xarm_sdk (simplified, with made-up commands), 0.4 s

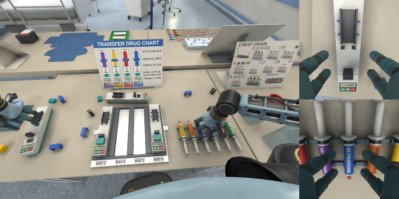R 297 -344 59, 0 0 -100, 17 99 0, 42, tips 19 -29 131, 19 30 131, -19 29 131, -19 -29 131. L 512 497 95, -1 -1 -100, 1 -100 1, 68, tips 19 42 131, 19 -42 131, -19 -42 131, -19 41 131. Base. Camera 126 -17 611, 59 -14 -79, -24 -97 0
right.set_servo_cartesian([296.8, -343.7, 59.4, 179.8, 0.0, 170.1])
right.set_gripper_position(323)
right.move_thumb(18.5, -29.1, 131.2)
right.move_index(18.6, 29.5, 131.3)
right.move_middle(-18.6, 28.7, 130.6)
right.move_ring(-18.6, -28.9, 130.8)
left.set_servo_cartesian([512.1, 496.7, 94.9, 179.4, 0.8, 0.7])
left.set_gripper_position(515)
left.move_thumb(18.5, 41.8, 130.8)
left.move_index(18.6, -42.1, 131.1)
left.move_middle(-18.6, -41.6, 130.9)
left.move_ring(-18.6, 41.5, 130.6)
base.move(0.0, 0.0, 0.0)

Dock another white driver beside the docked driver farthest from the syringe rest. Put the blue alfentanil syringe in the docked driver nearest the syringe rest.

right.set_servo_cartesian([296.6, -343.5, 59.5, 179.8, -0.1, 170.1])
right.set_gripper_position(319)
right.move_thumb(18.5, -29.5, 131.4)
right.move_index(18.6, 29.6, 131.5)
right.move_middle(-18.6, 29.1, 130.7)
right.move_ring(-18.6, -28.6, 130.9)
left.set_servo_cartesian([513.2, 497.7, 90.1, 179.9, 0.4, 0.7])
left.set_gripper_position(519)
left.move_index(18.6, -42.6, 131.1)
left.move_middle(-18.6, -41.7, 130.5)
left.move_ring(-18.6, 41.8, 130.6)
base.move(-0.1, 0.0, 0.0)
